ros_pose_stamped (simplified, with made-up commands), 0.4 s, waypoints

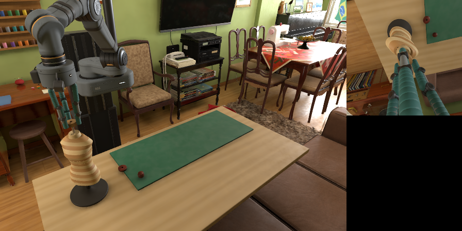R 492 -227 1141, -1 1 -100, -52 86 1, 32. Base. Camera 1221 -324 1526, -71 51 -49, 58 81 -1
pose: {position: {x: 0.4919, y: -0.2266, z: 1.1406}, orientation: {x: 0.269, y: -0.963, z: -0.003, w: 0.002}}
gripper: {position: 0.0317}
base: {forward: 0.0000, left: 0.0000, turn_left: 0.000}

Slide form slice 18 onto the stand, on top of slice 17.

pose: {position: {x: 0.4921, y: -0.2265, z: 1.1154}, orientation: {x: 0.269, y: -0.963, z: -0.003, w: 0.002}}
gripper: {position: 0.0236}
